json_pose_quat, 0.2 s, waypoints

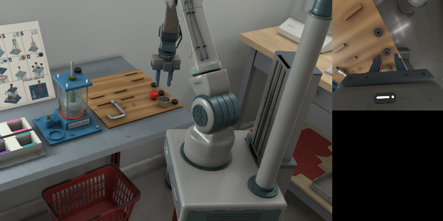R 135 -480 916, 0 0 -100, -100 -7 0, 37. Base. Camera 406 967 1750, -17 -82 -55, -99 13 12
{"arm": {"position": [0.135, -0.480, 0.916], "rotation": [0.002, 0.732, -0.681, -0.001], "gripper": 0.037}, "base": [0.000, 0.000, 0.000]}

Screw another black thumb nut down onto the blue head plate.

{"arm": {"position": [0.136, -0.480, 0.911]}}
